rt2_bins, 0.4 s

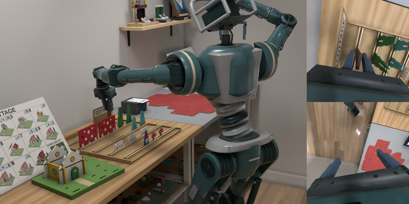R 361 -328 1257, 1 -1 -100, 58 82 0, 110. L 647 278 911, 12 -23 -97, -88 -48 0, 25. Base. Camera -1316 1148 1510, 83 -49 -26, -51 -86 -3

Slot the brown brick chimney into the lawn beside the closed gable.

0 128 128 128 128 128 128 0 128 129 127 127 127 128 251 128 128 128
